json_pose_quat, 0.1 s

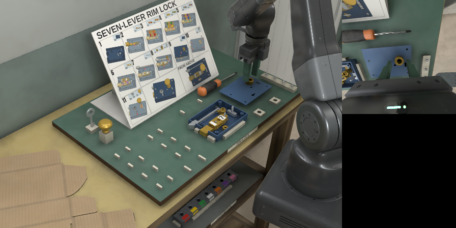R 386 -344 891, 0 0 -100, -20 -98 0, 41. Base. Camera -36 885 1694, 40 -68 -61, -85 -52 2
{"arm": {"position": [0.386, -0.344, 0.891], "rotation": [0.002, -0.995, 0.101, 0.001], "gripper": 0.041}, "base": [0.000, 0.000, 0.000]}

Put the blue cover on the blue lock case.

{"arm": {"position": [0.387, -0.345, 0.876], "rotation": [-0.003, -0.994, 0.105, 0.001]}}
